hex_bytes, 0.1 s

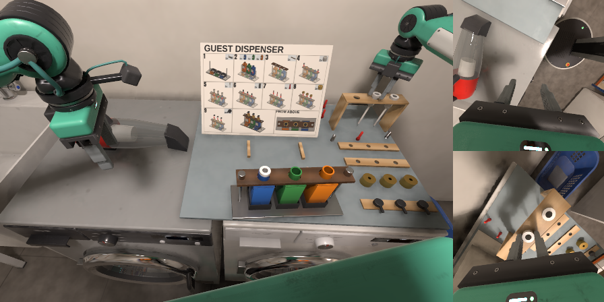R 494 405 596, 1 100 -1, 74 -1 -67, 25. L -233 317 271, 0 100 0, 22 0 -97, 54. Base. Camera 568, 0 76 65, 100 0 0

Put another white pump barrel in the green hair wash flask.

7FD7FE6E9800800800DFF800800800800800800825800800800
